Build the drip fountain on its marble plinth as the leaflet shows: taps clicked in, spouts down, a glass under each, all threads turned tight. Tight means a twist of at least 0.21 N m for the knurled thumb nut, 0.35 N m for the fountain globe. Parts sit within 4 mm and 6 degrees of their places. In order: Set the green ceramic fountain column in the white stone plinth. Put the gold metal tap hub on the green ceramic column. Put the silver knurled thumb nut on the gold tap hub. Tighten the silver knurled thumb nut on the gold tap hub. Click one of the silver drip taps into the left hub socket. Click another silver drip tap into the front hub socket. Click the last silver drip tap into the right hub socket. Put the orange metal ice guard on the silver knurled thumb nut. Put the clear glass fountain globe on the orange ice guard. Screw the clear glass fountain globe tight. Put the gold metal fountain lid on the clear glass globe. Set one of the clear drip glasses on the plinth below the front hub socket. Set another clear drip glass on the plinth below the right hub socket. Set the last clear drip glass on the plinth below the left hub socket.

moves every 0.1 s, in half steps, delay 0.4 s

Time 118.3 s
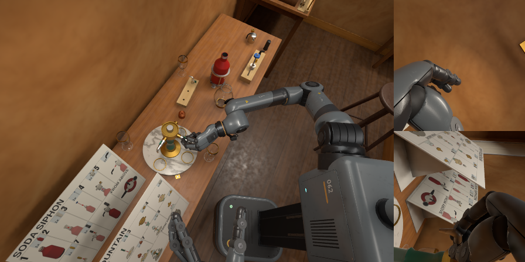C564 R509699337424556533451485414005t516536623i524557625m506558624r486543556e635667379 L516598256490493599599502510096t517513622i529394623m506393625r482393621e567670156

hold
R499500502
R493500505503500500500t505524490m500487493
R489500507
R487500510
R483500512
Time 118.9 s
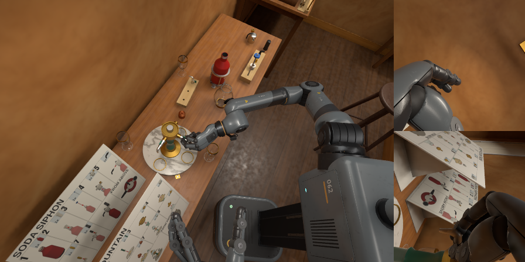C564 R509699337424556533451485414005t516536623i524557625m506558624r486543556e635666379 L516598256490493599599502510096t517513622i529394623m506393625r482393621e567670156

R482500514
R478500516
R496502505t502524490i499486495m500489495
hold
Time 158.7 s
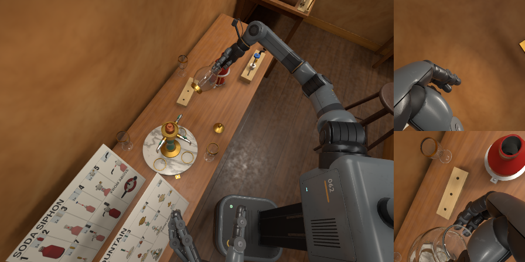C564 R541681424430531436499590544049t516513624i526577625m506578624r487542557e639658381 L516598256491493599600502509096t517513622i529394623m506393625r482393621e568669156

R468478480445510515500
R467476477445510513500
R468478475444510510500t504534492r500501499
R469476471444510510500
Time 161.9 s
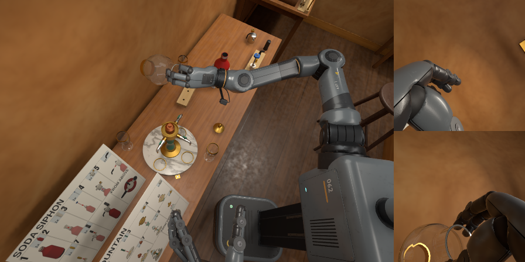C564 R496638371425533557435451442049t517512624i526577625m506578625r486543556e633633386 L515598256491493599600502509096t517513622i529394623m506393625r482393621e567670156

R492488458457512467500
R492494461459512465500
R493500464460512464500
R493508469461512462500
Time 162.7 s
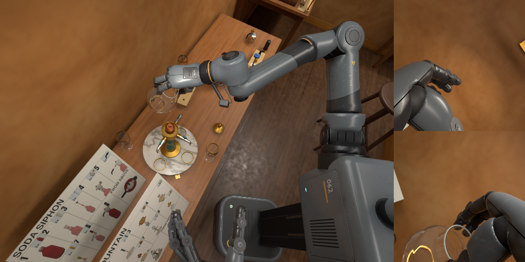C564 R492636351465591524406468488048t517513624i526577625m506578625r486543556e617599376 L515598256491493599600502510096t517513622i529394623m506393625r482393621e567670156

R499542492491502485500
R501544498498502496500
R504542501
R504528501
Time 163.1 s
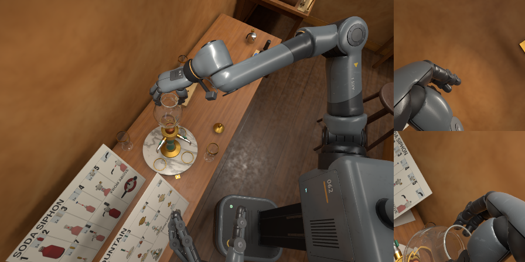C564 R491643346496600502400496498048t517513624i526577625m506578625r486543556e607589367 L515598256491493599600502510096t517513622i529394623m506393625r482393621e567670156

hold
hold
hold
R500498500
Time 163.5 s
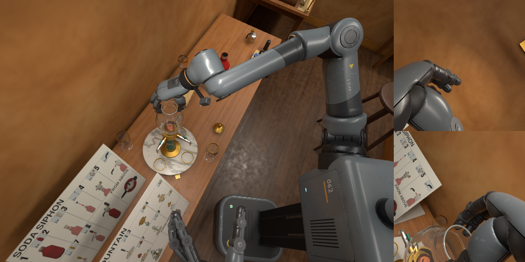C564 R491653345500600500400500499048t517513624i526577625m506578625r486543556e603589365 L516598256491493599600502509096t517513622i529394623m506393625r482393621e567670156

R500500500
R500504500
R500506500501500498500
R498506499e495506504
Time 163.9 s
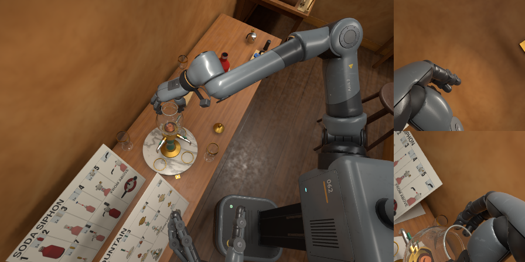C564 R491654345500600500400500499048t517513624i526577625m506578625r486543556e603589365 L515598256491493599600502509096t517513622i529394623m506393625r482393621e567670156

R498504499e497510508
R503506500e498510509
R503506500e499506504
R503498500
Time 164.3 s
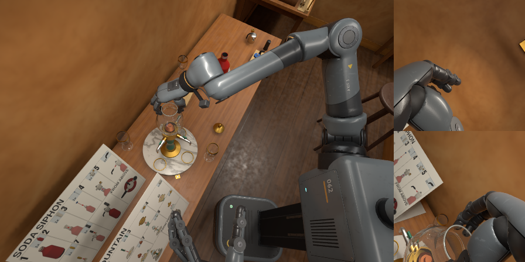C564 R491655345500600500400500499048t517513624i526577625m506578625r486543556e603589365 L515598256491493599600502509096t517513622i529394623m506393625r482393621e567670156

hold
hold
R500498500
hold
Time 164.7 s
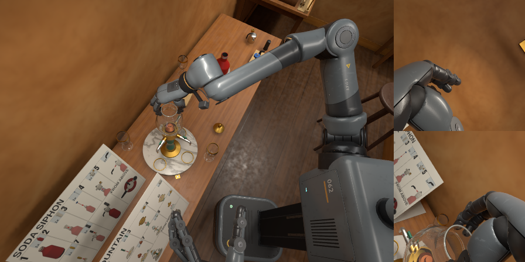C564 R491656345500600500400500499048t516513624i526577625m506578625r486543556e602591366 L516598256491493599600502509096t517513622i529394623m506393625r482393621e567670156

hold
R500498500500506500500
R500498500500536500500
R500498500499568502500e488488483
R501498498499588502500e473500486
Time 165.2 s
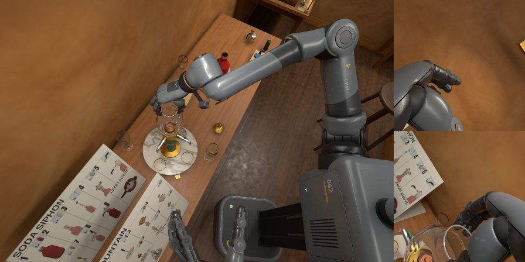C564 R491656345500600500400500499048t516513624i526577625m506578625r486543556e602591366 L515598256491493599600502509096t517513622i529394623m506393625r482393621e567670156

R500498500500602500500e453504476
R499498502502588501500e451502469
R498498499502546501500
hold
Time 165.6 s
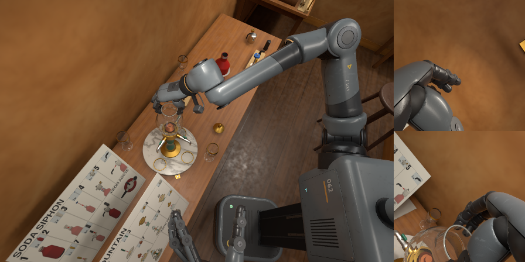C564 R491656345500600500403500525048t516513624i526577625m506578625r486543556e601589364 L516598256491493599600502509096t517513622i529394623m506393625r482393621e567670156

R502498501501502498500
hold
Rt504534492
R501500498500496500500t502519498i499491499m500490498
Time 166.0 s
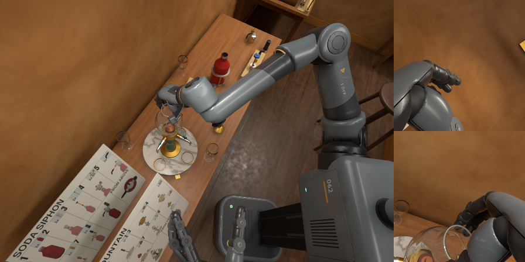C564 R491656345499600500433500574048t516513624i526577625m506578625r486543556e593589360 L515598256491493599600502510096t517513622i529394623m506393625r482393621e567670156

R502502497500490500500t500502500i500499500m500499500
R504502498500486500500t499499500i500501500m500501500
R503502500500484500500t499499500i500502500m500502500
R500502500500466500500t500499500i500502500m500502500
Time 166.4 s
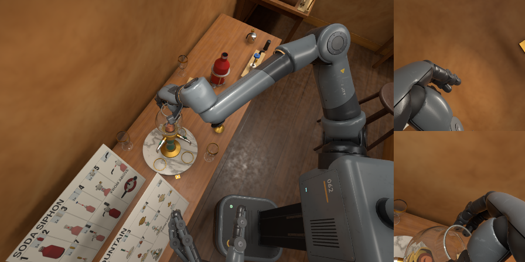C564 R491656346500600500433500575048t516513624i526577625m506578625r486543556e593589359 L516598256491493599600502509096t517513622i529394623m506393625r482393621e567670156

R501502498498426499500t500498500i500503500m500502500
R501500498498402499500t501497500i500504500m500504500r500499503
R503498502499406502500t500499500i500503500m500504500r500499505
R503498502499412502500t500501500r500499505e516528528
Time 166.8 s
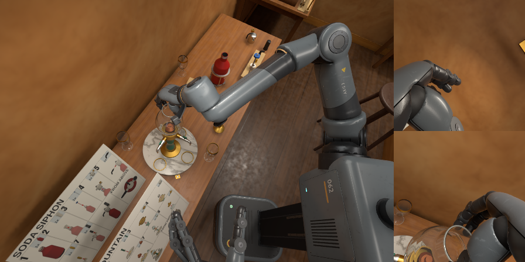C564 R491656345499600500427499568053t516510624i526579625m506580625r486543556e594590361 L516598256491493599600502509096t517513622i529394623m506393625r482393621e567670156

R500498500499416502500t500502500m500500499r500499505
R498500499500420500500m500499500r500499505
R498500499500422500500m500499500r500499504
R500500500498418499500r500499503
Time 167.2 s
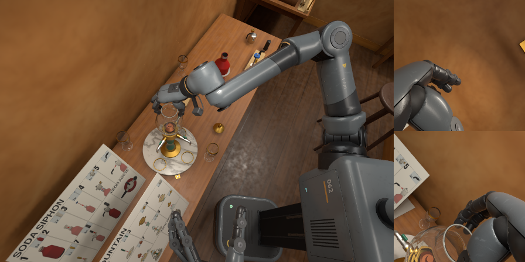C564 R492657345500600500401500513059t517508624i527583625m506584625r487542559e602595369 L516598256491493599600502509096t517513622i529394623m506393625r482393621e567670156

R502500501498412499500
R501500498498422499500
R500498497498456499500
hold
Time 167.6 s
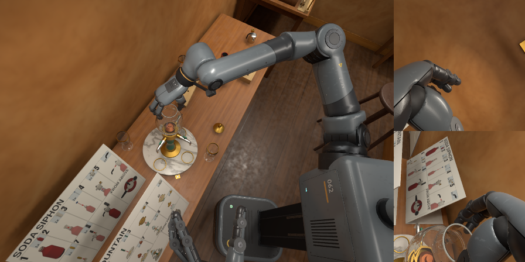C564 R492657345500600501412500453058t517509624i527584625m506584625r487541565e600599371 L516598256491493599600502510096t517513622i529394623m506393625r482393621e567670156

hold
hold
hold
hold
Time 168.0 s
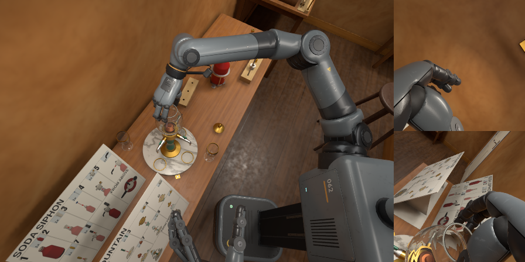C564 R492657345500600500447500415058t517509624i527584625m506584625r487540566e590601366 L515598256491493599600502510096t517513622i529394623m506393625r482393621e567670156

R498502499
hold
R500500500
hold
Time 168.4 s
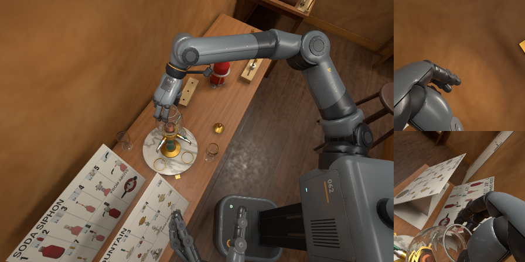C564 R492656345500600500447500415058t517509624i527584625m506584625r487540566e589601366 L516598256491493599600502509096t517513622i529394623m506393625r482393621e567670156

hold
R502500501500506500500t500501500i500498500m500498500
R502498501499514502500t500504500i500495500m500495500
R500498500499516502500m500495500
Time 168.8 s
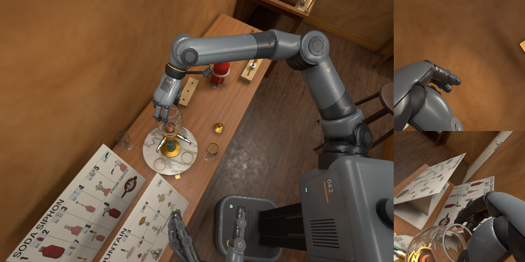C564 R492657345500600500447500415058t517509624i527584625m506584625r487540566e589601366 L516598256491493599600502509096t517513622i529394623m506393625r482393621e567670156

R501500498500520500500t500504500i500495500m500495500
R500500500501546498500t501507500m500496499
R500500503500574500500t502525496i499489499m500489497r500500498
R500500503500584503500t504540489i499482496m500481494r500500497e549462502
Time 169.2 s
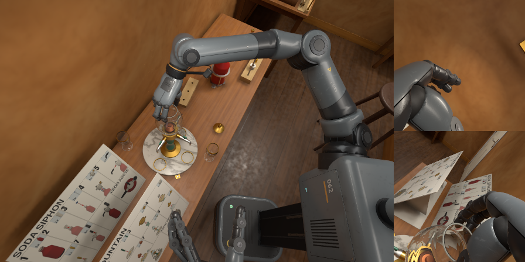C564 R492657345500600499443499418055t517510624i527582625m506582625r487540566e591601366 L515598256491493599600502509096t517513622i529394623m506393625r482393621e567670156

R500500500499582502500t504543486i498479495m500479493
R499498502500580500500t505544486i498476495m500476493r500500497
R497498500500580500500i498476495m500475492r500500497
R499500502500584500500t505540487i498477495m500477493e495464464
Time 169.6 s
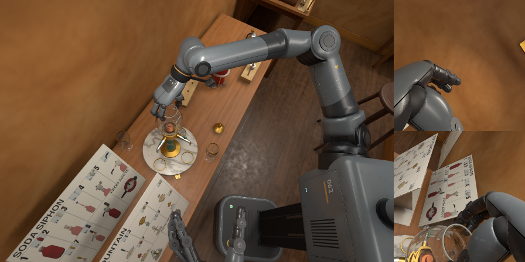C564 R492657345500600500419500442050t516513624i526579625m506580625r487540566e597597369 L515598256491493599600502509096t517513622i529394623m506393625r482393621e567670156

R499500502500586500500t504536491i499482497m500481495r500500497e484490482
R499500502500596500500t503528494i499486498m500485496e467510490
R499500504499604502500t503520497i499489499m500489498r500501497e450520486
R499498504500574503500t503516498i499491499m500491498e459518488
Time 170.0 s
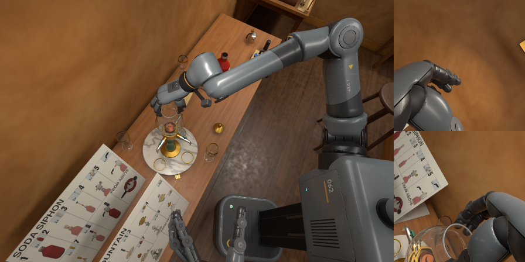C564 R491657345500600500400500499048t516514624i526578625m506579625r487540562e602587363 L516598256491493599600502509096t517513622i529394623m506393625r482393621e567670156

R500498503502530501500t502515498i499492499r500501498
R502498501500506500500t502518498m500491498r500501499
Rt503527495i499488498m500487497r500502499
Rt503531493i499486497m500485496r500501500
